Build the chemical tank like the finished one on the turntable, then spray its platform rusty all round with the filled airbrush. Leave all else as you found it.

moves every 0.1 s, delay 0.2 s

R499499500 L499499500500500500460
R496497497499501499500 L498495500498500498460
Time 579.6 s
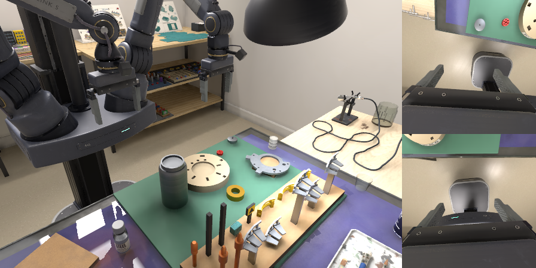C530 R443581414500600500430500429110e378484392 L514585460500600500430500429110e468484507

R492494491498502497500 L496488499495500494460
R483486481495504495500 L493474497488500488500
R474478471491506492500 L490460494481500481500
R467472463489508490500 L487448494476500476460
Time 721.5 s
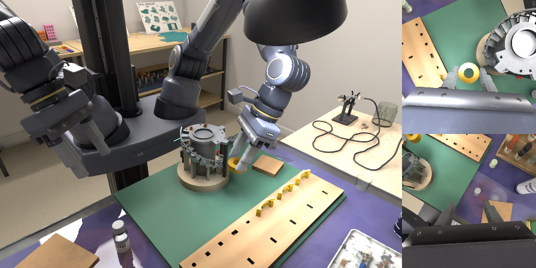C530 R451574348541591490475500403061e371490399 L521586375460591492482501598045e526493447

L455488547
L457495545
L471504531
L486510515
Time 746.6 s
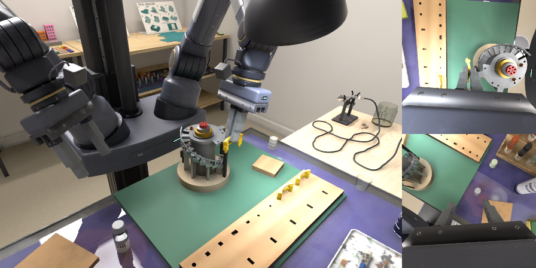C530 R451574348541591490475500403061e370490399 L515575383480597484439500579005e520485463

L459484547500503501500
L463501542501503501500
L472515533
L483522519501501501500
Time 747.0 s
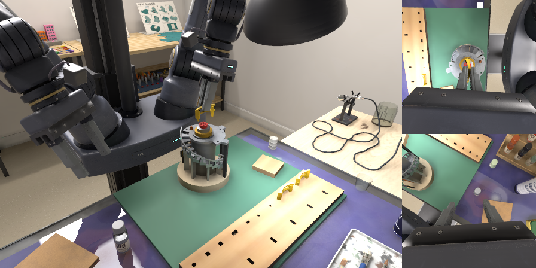C530 R451574348541591490475500403061e371490398 L499568401479597484442501581005e514481482

L494520508501501501500
L499514502
L500508500
hold
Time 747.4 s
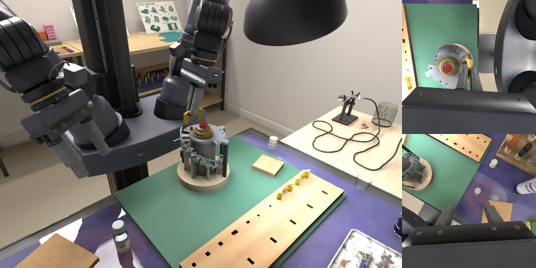C530 R451574348541591490475500403061e371490398 L495576405478597486443499582005e514481482

L500501501
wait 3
L501500500
L501501500
L501503501
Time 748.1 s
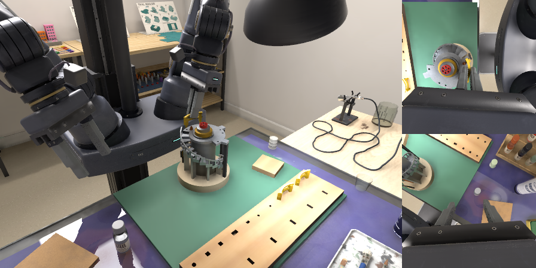C530 R451574348541591490475500403061e371490399 L495577405478597486443499582005e514481481

L500504501
L500505501
L499505501
L500506501
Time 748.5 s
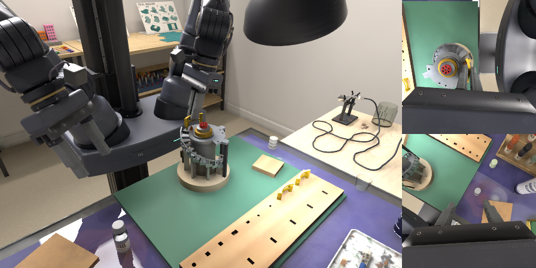C530 R451574348541591490475500403061e371490399 L495579405478597486443499582005e515481480

L500505501
L500503501
hold
hold
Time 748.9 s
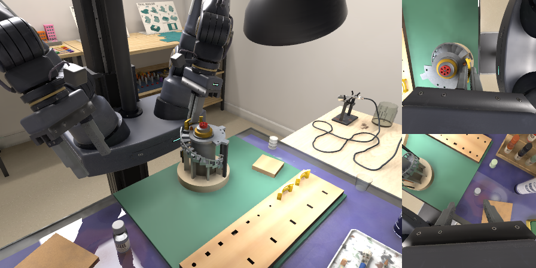C530 R451574348541591490475500403061e371490399 L495581405478597486443499582005e515482479

L500501501500500500510
L500501501500500500508
hold
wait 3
L499495501
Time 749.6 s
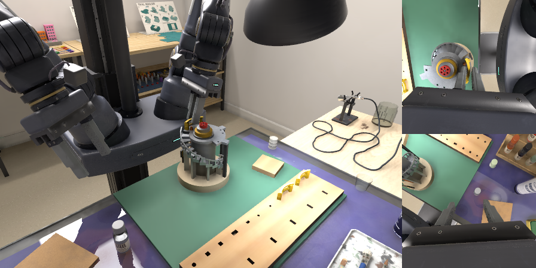C530 R451574348541591490475500403061e371490398 L495581405478597486443499582013e515482479

L499487501
L503479499500495499500
L509475495500487499500
L517479490500475498504
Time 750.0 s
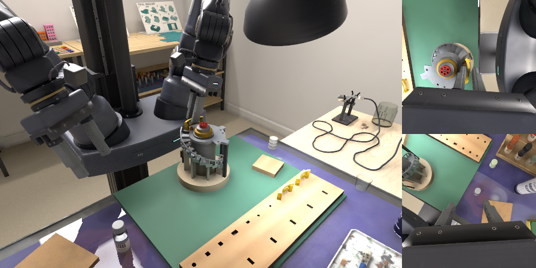C530 R451574348541591490475500403061e371490399 L495578405478597486443499582013e514481481

L524491486502462498500
L529502483503454498500
L531507482504452498500
L532509482504451499500
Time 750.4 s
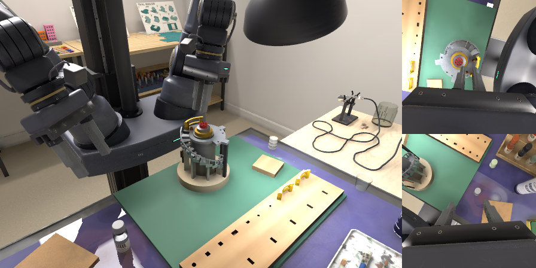C530 R451574348541591490475500403061e371490399 L503572401488597481415499552017e513481482

L532511483504451499500
L532514484503450500500e492501467
L530515485503451501500
L530517485503450502500
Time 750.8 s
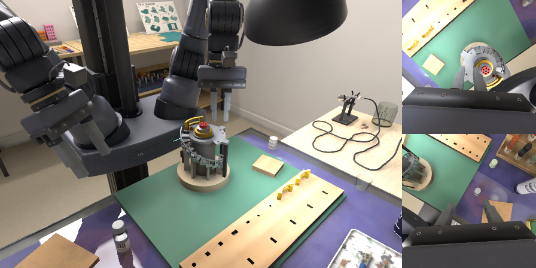C530 R451574348541591490475500403061e371490399 L516576393502599483401500486017e512481470

L530518484503451502500
L529520484503451502500
L529520484502450503500
L528521485501451503500
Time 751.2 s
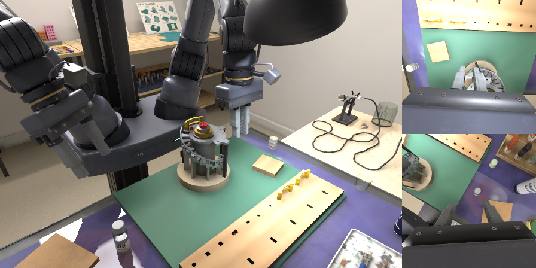C530 R451574348541591490475500403061e371490399 L528583386508599492433500426017e509484454

L529521485501451504500
L528522484500451504500
L528521483499451504500
L526521484498454503500
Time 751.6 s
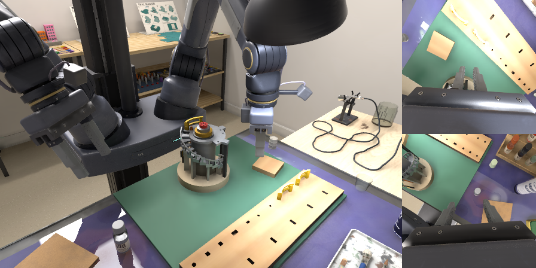C530 R451574348541591490475500403061e370490399 L540592379506600500496500400017e510492438

L526522484498456503500
L519521488498466502500
L510519494499481501500
L504513499499493500500
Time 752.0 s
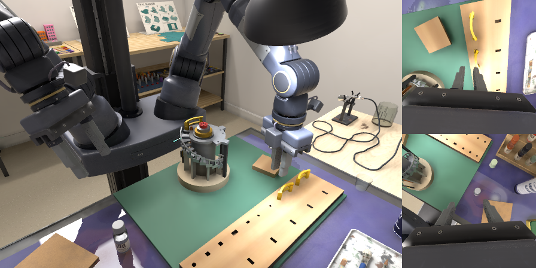C530 R451574347541591490475500403061e370490399 L551601372501600501557500418017e514502426

hold
hold
hold
L499505500
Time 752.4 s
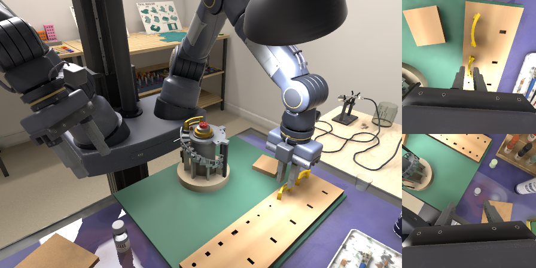C530 R451574348541591490475500403061e370490399 L552606371500600500565500424017e514504425

L499511500
L499514501
L500513501
L500507501
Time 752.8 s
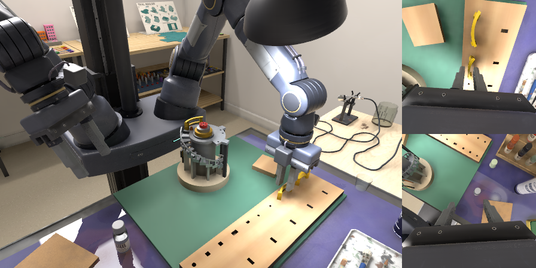C530 R451574347541591490475500403061e370490399 L552610371500600500565500424017e515505423

L500503501
hold
L500499501500501500489
hold
hold
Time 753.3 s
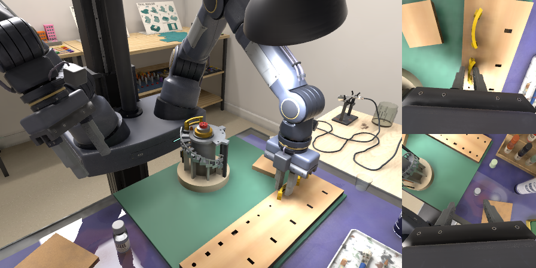C530 R451574348541591490475500403061e370490399 L552612371500600500565500424017e515506422

hold
hold
L500497501
L500494501
L500491501
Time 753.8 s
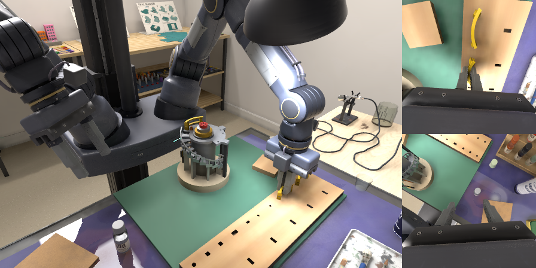C530 R451574347541591490475500403061e370490399 L552612371500600500565500424006e515506422

L500490501
hold
L500497501
hold
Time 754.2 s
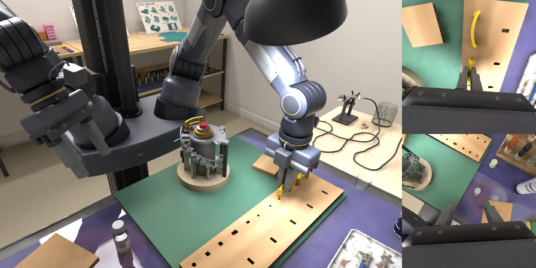C530 R451574348541591490475500403061e370490399 L552609371500600500565500424006e515505424

hold
L499493501
L497484503500502500500
L488474510500510500500
L478467519500520500500
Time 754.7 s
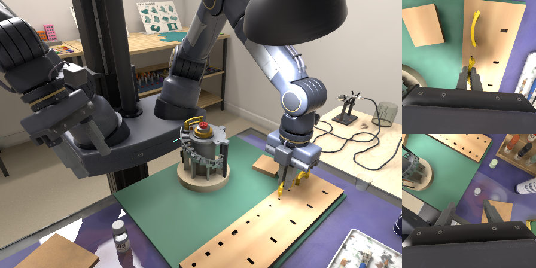C530 R451574347541591490475500403061e370490399 L552606371500600500564500423006e514503425

L468463526500529500500
L463462532500534500500
L461463533500535501500
L460463534501536501500
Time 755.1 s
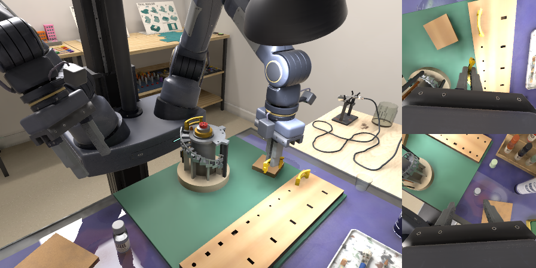C530 R451574348541591490475500403061e370490399 L540592381501600499532499405006e509491439

L459465534501537500500
L458466535501538500500
L457468536500539500500
L459473535501538501500
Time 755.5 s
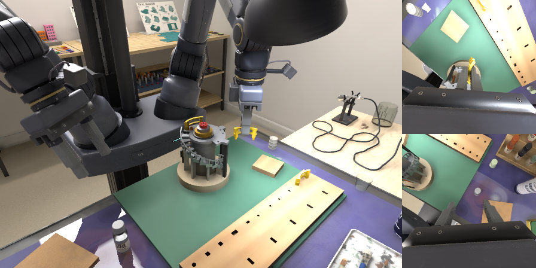C530 R451574348541591490475500403061e371490398 L524578394500600499482500402006e506481461

L468491528501530500500
L479509518501519500500
L489519509500510501500
L497517503500503501500
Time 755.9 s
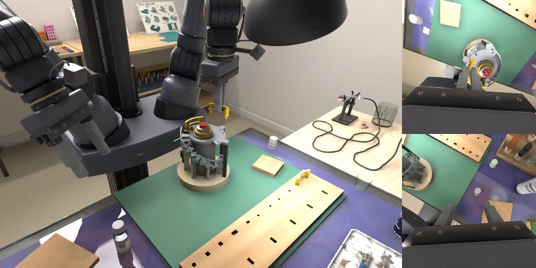C530 R451574348541591490475500403061e371490398 L511573405500600500443500418006e507479475

L500512501
L500506500
L500502501
L500501501
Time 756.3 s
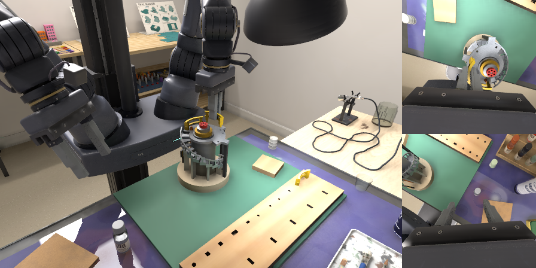C530 R451574348541591490475500403061e371490398 L510579405499600500441500420006e507480472

hold
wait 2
L500500501
L500501500499500500500
L500503500
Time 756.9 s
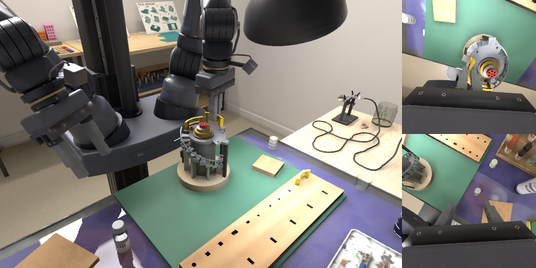C530 R451574348541591490475500403061e371490398 L510579405499600500441500419006e507480472

L500504501
L500505501
L500505501
L500505501
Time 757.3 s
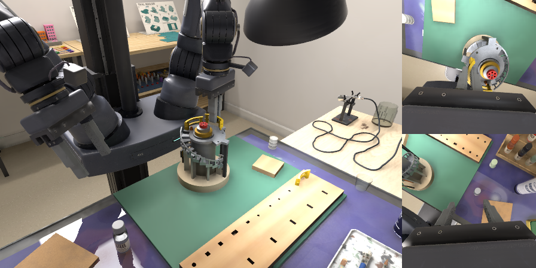C530 R451574348541591490475500403061e371490398 L510581405499600499441499419006e507480471

L500505501
hold
hold
L500501501500500500510
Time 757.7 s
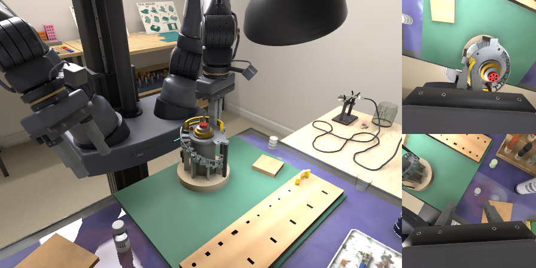C530 R451574348541591490475500403061e371490398 L510582405499600499441499419006e507480470

L500501501500500499508
hold
hold
L500499501
L500491501
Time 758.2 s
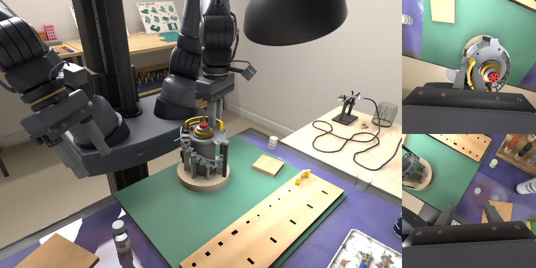C530 R451574348541591490475500403061e371490398 L510583405500600499441500419016e506480470

L500482501
L505472499500497500500
L513470496500491500504
L530489490500479500500
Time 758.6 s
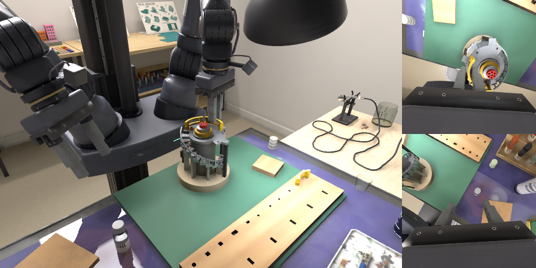C530 R451574348541591490475500403061e371490398 L511577405500600499442500419014e507480473

L546513484500469500500
L554529481501465500500
L554532481500464500500
L555532481500463500500
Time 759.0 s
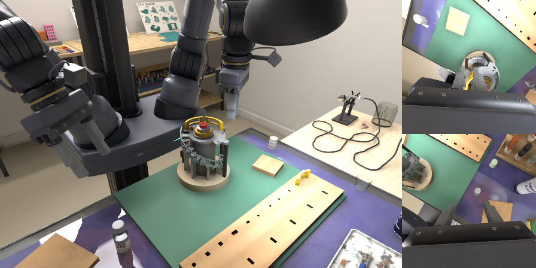C530 R451574348541591490475500403061e371490399 L526578399500600500475500403018e508481465

L556532481499462500500
L554530481499463500500
L554531481499463499500
L550530482499466499500
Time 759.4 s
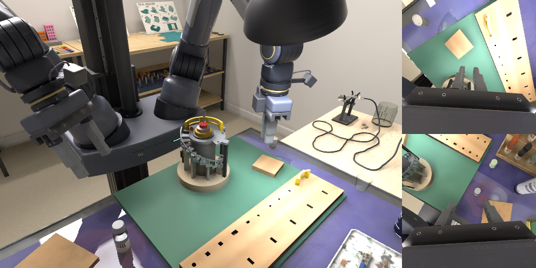C530 R451574347541591490475500403061e371490399 L549591391499600500528501404018e514489446

L544530484499470499500
L529525490499480500500
L513519496500491500500
L503510499
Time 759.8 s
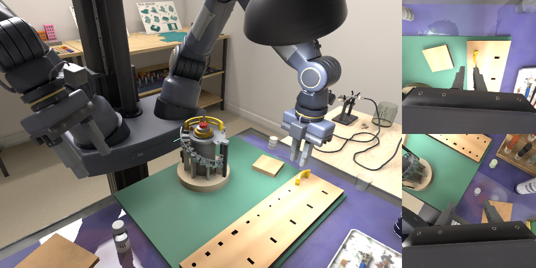C530 R451574347541591490475500403061e370490399 L566603385500600500563500423018e522501432

hold
hold
L500499501
L500500501
L500505501
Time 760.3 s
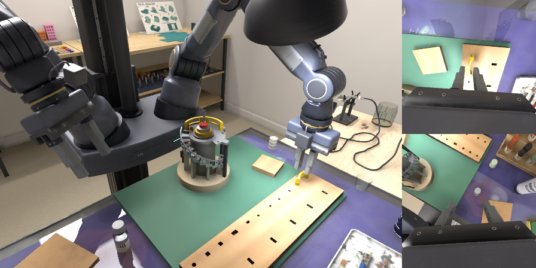C530 R451574348541591490475500403061e370490399 L567606384500600500565500424018e523502431

L500511502499500500500
L500514501
L500513501
L499508500
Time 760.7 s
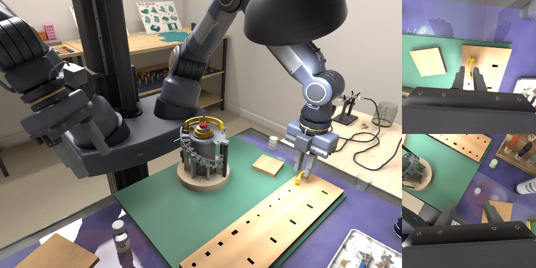C530 R451574348541591490475500403061e370490399 L568610384500600500565500424018e524504430

hold
hold
L500499501500500500489
hold
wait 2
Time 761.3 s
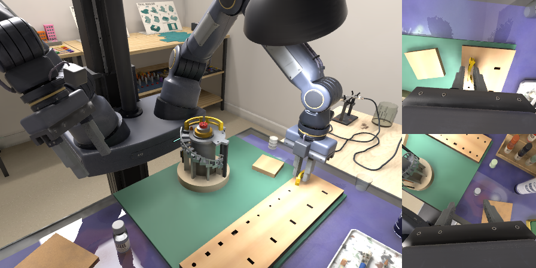C530 R451574348541591490475500403061e370490399 L567612384500600500565500424018e524505429

hold
hold
L500499501
L500496501
L500493501
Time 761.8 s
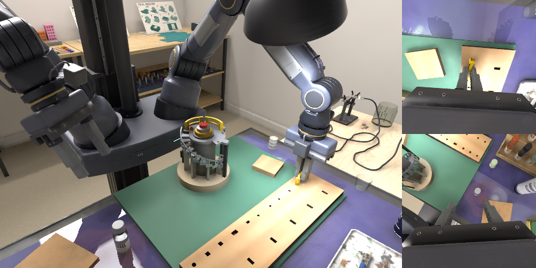C530 R451574348541591490475500403061e370490399 L567612384500600500565500424006e524505429

L500491501
L500491501
hold
hold
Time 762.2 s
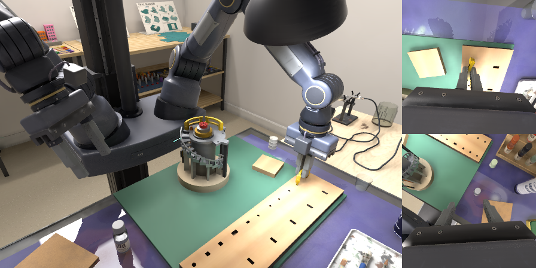C530 R451574348541591490475500403061e370490399 L568609384500600500565500424006e524504430

hold
L498492501500501500500
L496484501500505500500
L488476502500517500500
L479473504500530500500
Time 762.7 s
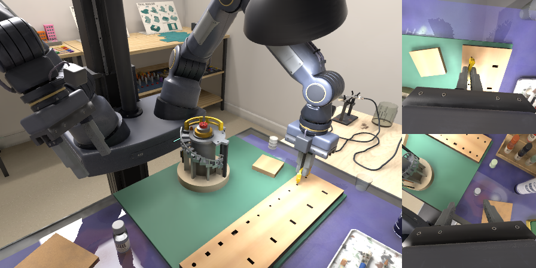C530 R451574347541591490475500403061e370490399 L567607384500600500564500423006e523502431

L469473505500541500500
L465474505500548500500
L464476505500551500500
L464476506500551500500
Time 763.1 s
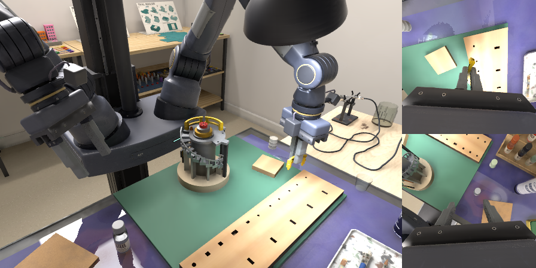C530 R451574348541591490475500403061e370490399 L558597386500600500525500403006e519494440

L465477506500550500500
L464476506500551500500
L464476505500550500500
L464476506501550500500
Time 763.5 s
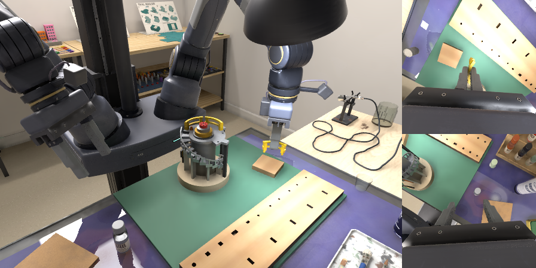C530 R451574348541591490475500403061e370490399 L543587387500600499454500411006e517488451

L463476506501551500500
L465476506500550500500
L464476505500551500500
L466479505501549500500
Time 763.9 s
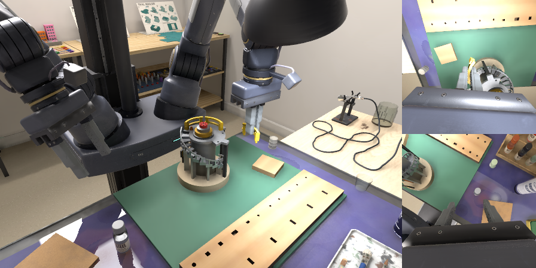C530 R451574348541591490475500403061e371490398 L528577389500600500407500463006e515484460

L472493505501539500500
L481509504500527501500
L490518502500515501500
L496519501
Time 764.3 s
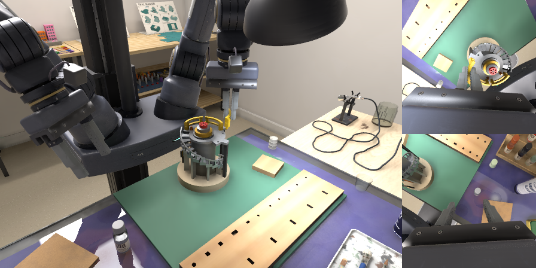C530 R451574348541591490475500403061e371490398 L516572391501600500403501524006e515483463

L499513501e498501493
L500507502
L500502501
L500501501
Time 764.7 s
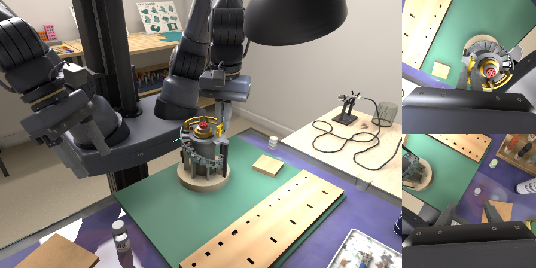C530 R451574347541591490475500403061e371490398 L514578391500600500405500532006e515484460

hold
hold
hold
L500500501
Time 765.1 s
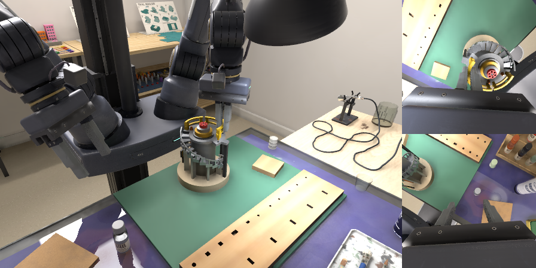C530 R451574348541591490475500403061e371490398 L514579391500600500405500532006e515484460

L500501501499501500500
L500502501
L500503501
L499505501
L500506502
L500505502
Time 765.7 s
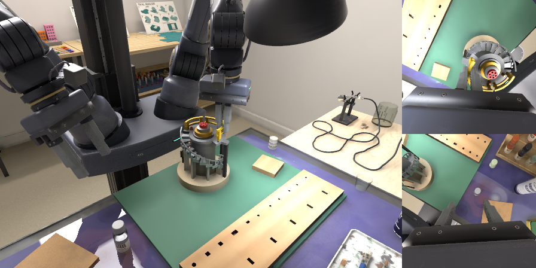C530 R451574348541591490475500403061e371490398 L514580391500600500406500533006e515484460

L500505501500500500497
hold
hold
L500501501500500500507
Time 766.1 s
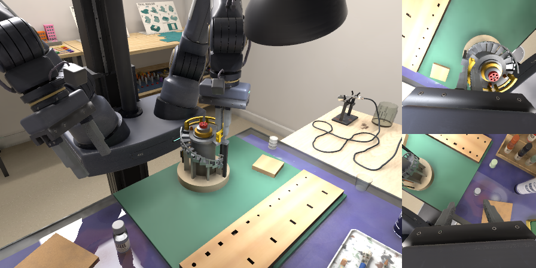C530 R451574348541591490475500403061e371490398 L514582391500600500406500533006e515484459

hold
hold
hold
hold
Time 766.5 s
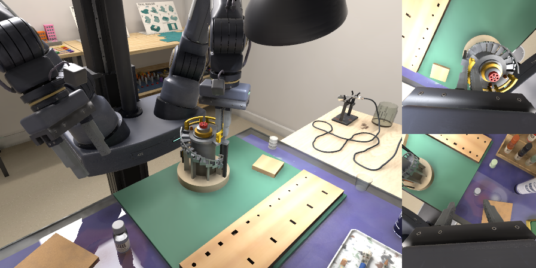C530 R451574348541591490475500403061e371490398 L514582391500600500406500533005e515485459

hold
L500501501500500500510
L500501501500500500508
hold
hold
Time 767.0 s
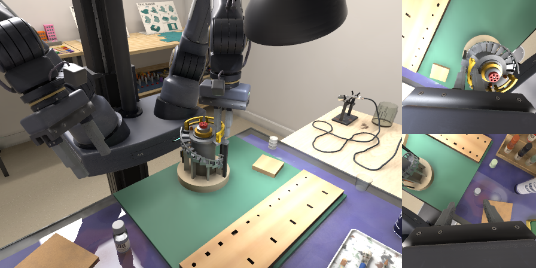C530 R451574348541591490475500403061e371490398 L514583391500600500406500533015e515485458

L499494501
L499486501
R500496501 L500473504499499500500
R502490502499500500500 L502460510498496499500
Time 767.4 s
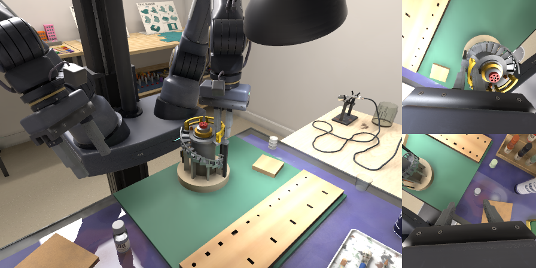C530 R451574347541591490475500403061e371490398 L514582391500600500406500533013e515484459

R513485502495498501465 L505452521496491498540
R529484503489496503500 L508450535493485498540
R546485505483493505500 L512452545491480497540
R557487507479491506500 L513453550490477496540
